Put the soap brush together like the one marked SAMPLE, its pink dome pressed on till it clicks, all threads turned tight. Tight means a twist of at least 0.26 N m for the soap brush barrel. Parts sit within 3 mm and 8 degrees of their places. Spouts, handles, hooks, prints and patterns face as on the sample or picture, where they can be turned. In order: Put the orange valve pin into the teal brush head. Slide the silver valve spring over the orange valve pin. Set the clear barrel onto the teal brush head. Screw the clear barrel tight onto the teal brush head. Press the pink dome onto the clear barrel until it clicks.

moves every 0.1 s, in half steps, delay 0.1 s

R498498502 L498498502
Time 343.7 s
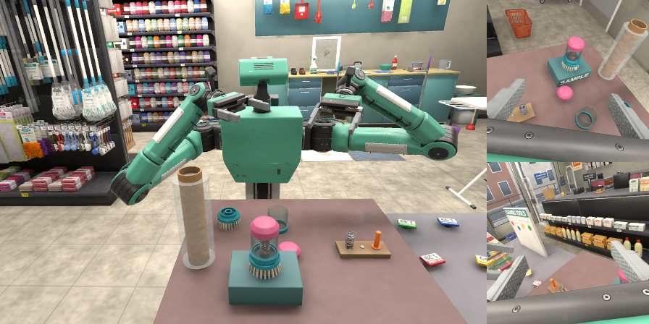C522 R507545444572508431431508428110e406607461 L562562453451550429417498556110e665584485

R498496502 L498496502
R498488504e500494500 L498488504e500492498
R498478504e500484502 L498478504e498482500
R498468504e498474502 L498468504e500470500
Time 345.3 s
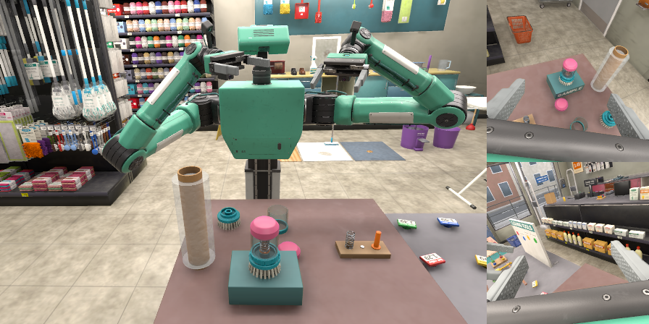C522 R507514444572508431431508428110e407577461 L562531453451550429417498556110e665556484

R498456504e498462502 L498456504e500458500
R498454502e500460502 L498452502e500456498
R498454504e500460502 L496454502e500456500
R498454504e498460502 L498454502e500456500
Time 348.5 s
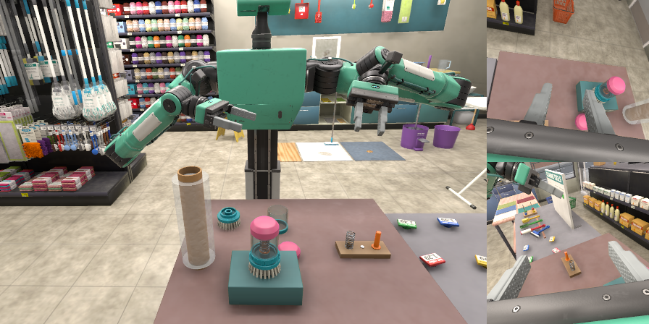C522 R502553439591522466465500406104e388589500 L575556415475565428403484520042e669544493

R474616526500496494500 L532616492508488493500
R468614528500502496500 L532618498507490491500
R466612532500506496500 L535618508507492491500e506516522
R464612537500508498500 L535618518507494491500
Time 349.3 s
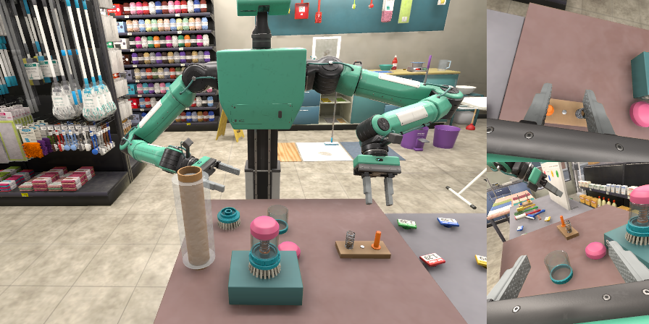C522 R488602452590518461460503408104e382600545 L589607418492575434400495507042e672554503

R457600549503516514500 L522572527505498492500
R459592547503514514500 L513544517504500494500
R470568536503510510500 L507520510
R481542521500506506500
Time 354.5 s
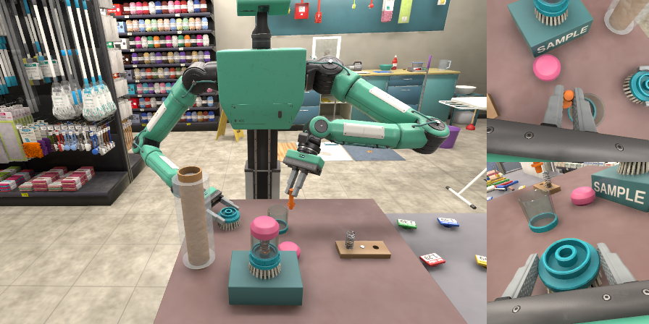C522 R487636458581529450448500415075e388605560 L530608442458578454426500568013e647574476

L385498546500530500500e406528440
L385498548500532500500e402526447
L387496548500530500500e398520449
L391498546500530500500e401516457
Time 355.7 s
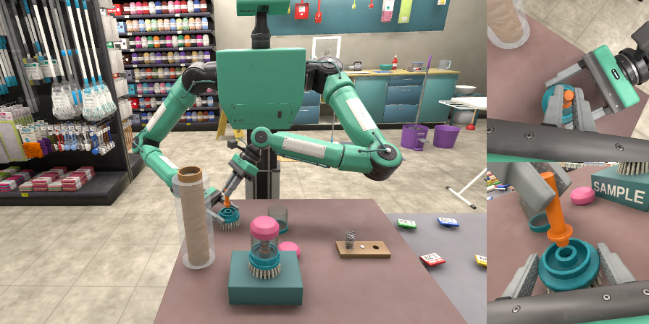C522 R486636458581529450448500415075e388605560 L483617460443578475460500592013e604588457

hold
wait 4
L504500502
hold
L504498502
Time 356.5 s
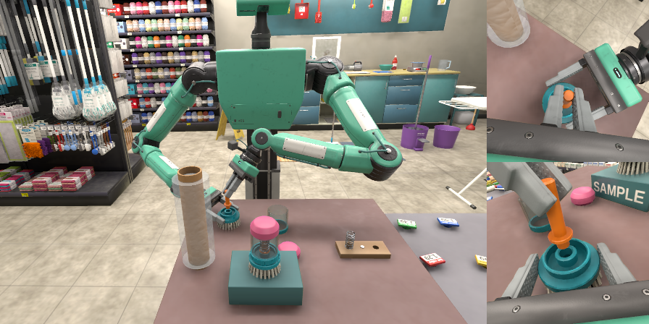C522 R486636458581529450448500415075e388605560 L484618460443578475460500592013e605589458

hold
hold
L502502502
L502506500
L502508500
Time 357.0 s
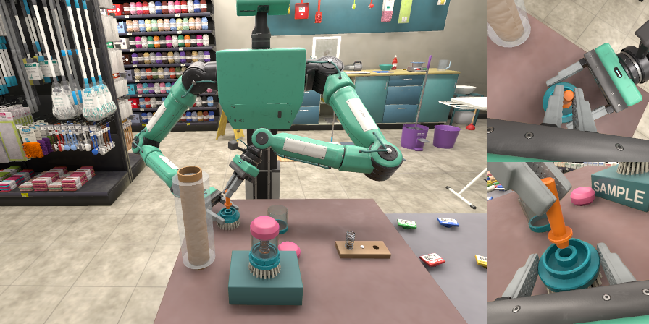C522 R486636458581529450448500415075e388605560 L484618460443578475460500592013e605589458

L500508502
R502500502500500500500 L500508502
L502508502
L502508502
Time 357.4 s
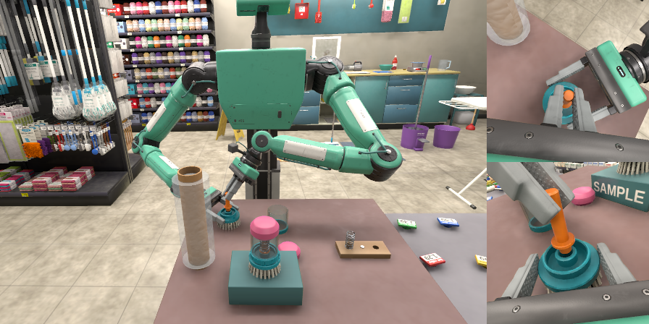C522 R486636458581529450448500415075e388605560 L484620459443578475460500592013e605590459

L502508502
L502510502
L502508502
L502508502
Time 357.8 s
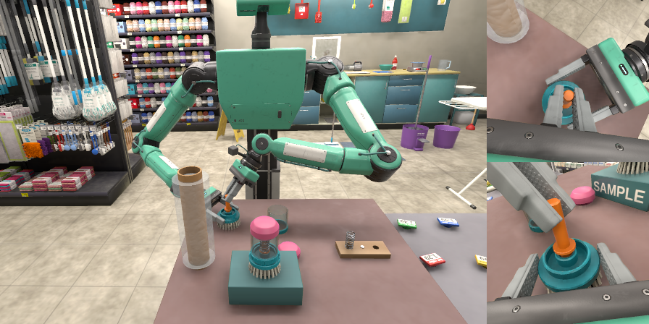C522 R486636458581530450448500415075e388605560 L484622460443578475460500592013e606591460

L502508502
L502506502
hold
hold
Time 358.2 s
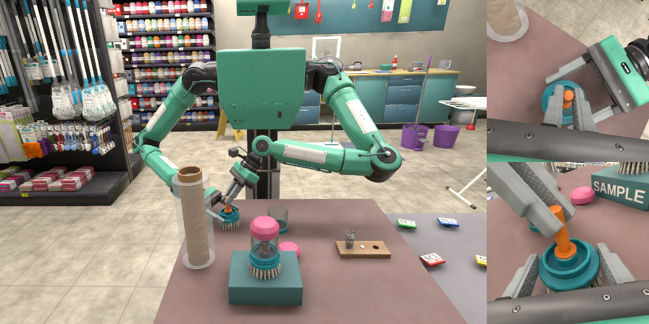C522 R486636458581530450448501415075e388605560 L484623460443578475460500592013e606591460

L502498502500500500500
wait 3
L502498502500500500523
hold
hold
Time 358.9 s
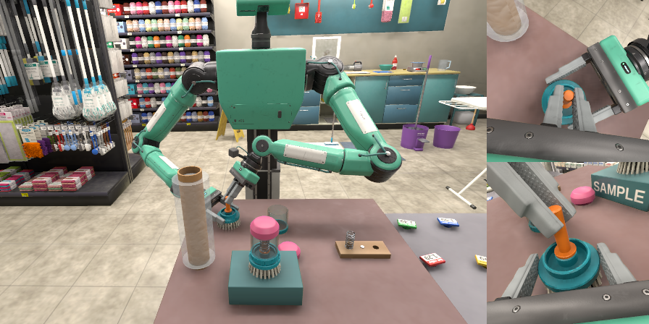C522 R486636458581529450448500415075e388605560 L484623460443578475460500592021e606591460

hold
hold
hold
L506488504500498500500
L512478505500492498500
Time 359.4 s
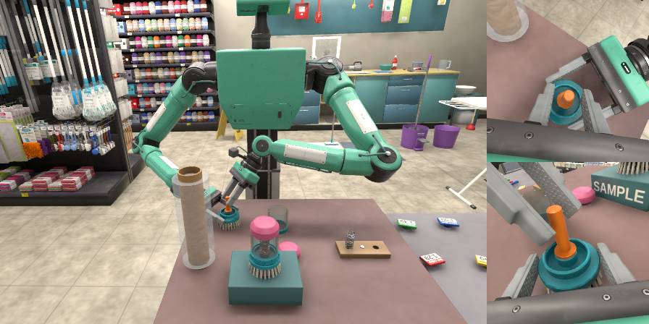C522 R486636458581529450448500415075e388605560 L484623460443578475460500592036e606591460

L528464502502486498500
L546458495502482498500
L573472481502478498500
L594492467502474496513e575482519
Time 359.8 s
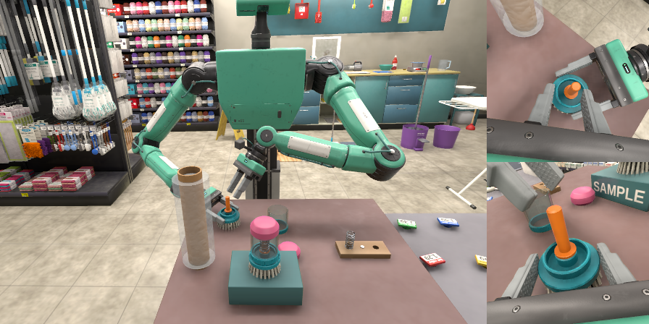C522 R486636458582529450448500415075e388605560 L491616459447579470450500587036e608590460

L607506458502470496500e590480530
L613508454502468498500e593478538
L615510454502468498500e595478546
L613508454500468498500e590474548
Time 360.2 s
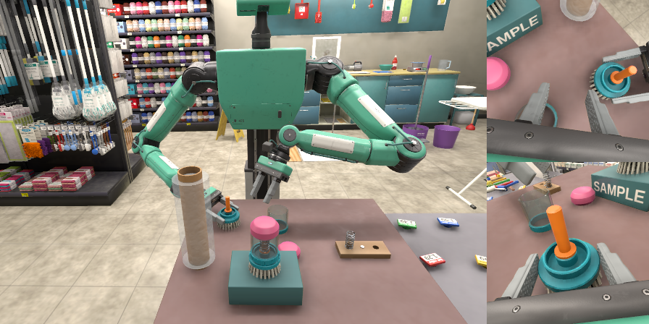C522 R486636458582529450448500415075e388605560 L514617450457581461432500574049e626586466

L613510454500468498500e586470550
L613510454500468500500e582466554
L613508454498468500500e576464555
L615508454496468500500e570460555
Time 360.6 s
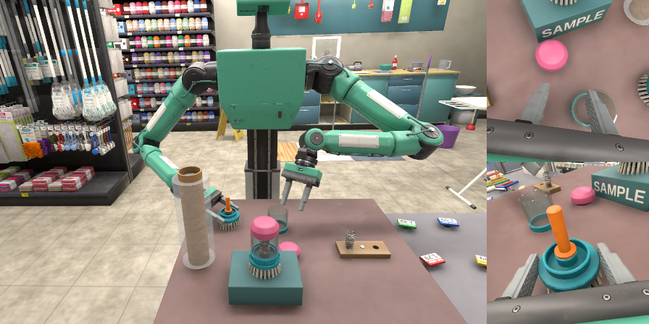C522 R487636458582529450448500415075e388605560 L538619439467581452417500556049e645580477

L615508454496468500500
L613508454496468502500
L605508459496470502500
L592506464494474502500
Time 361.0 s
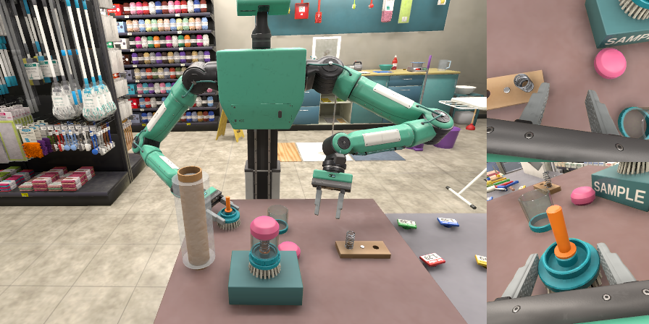C522 R487636458582529450448500415075e388605560 L562621429479580444406500535049e659571490

L566502473496480500500
L543502485498486500500
L520500495
hold
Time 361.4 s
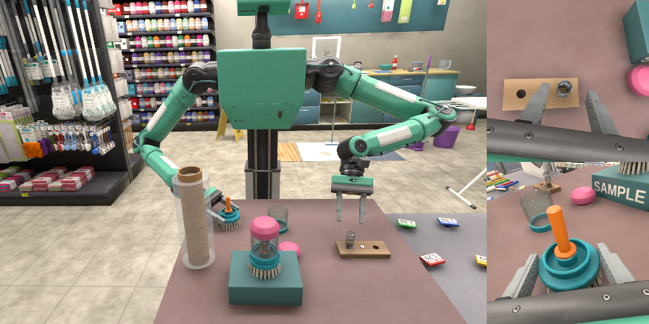C522 R487636458582529450448500415075e388605560 L575622424486578439403500523049e665567497

L498498502
hold
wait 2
L498498502
L496498502e497496492
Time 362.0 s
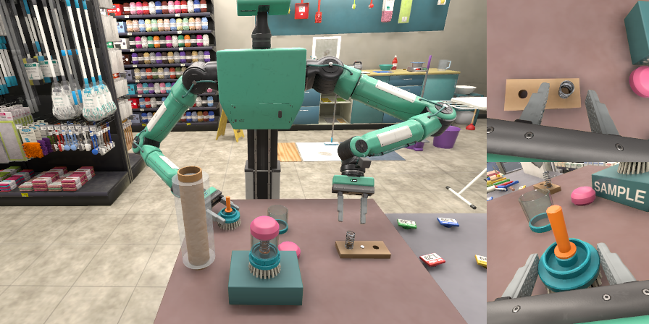C522 R487636458582529450448500415075e388605560 L575622424486578439403500523049e665567497

hold
hold
hold
L500510498
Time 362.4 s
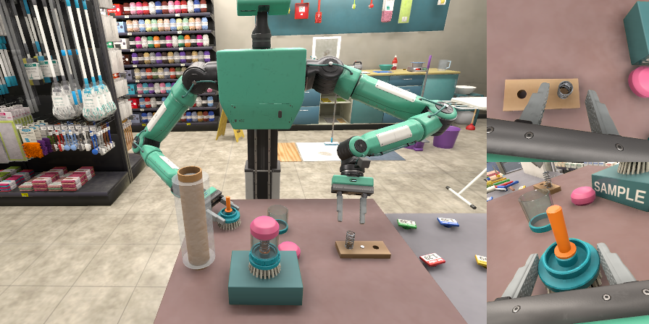C522 R487636458582529450448500415075e388605560 L574622424486578439403500523049e665566496

L499524492
L499534488
L497536486
L497532486
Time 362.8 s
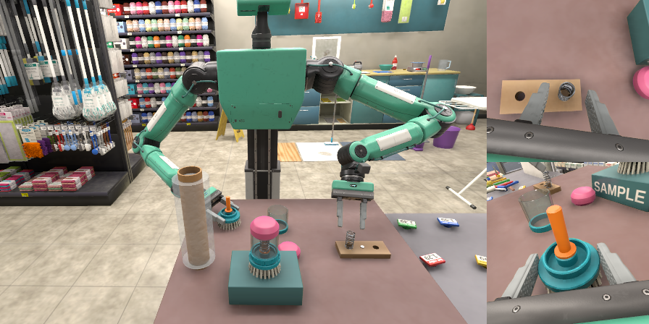C522 R487636458582529450448500415075e388605560 L574627422486578439403500523049e664568496

L497526490
L498514496
hold
hold
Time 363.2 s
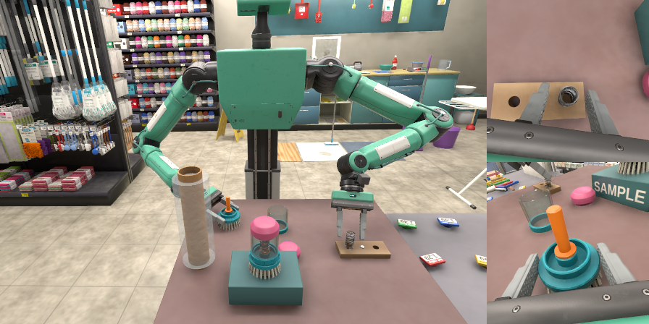C522 R487636458582529450448500415075e388605560 L574633420486578439403500523049e662571495

L498498502500500500471
L500498502
hold
hold
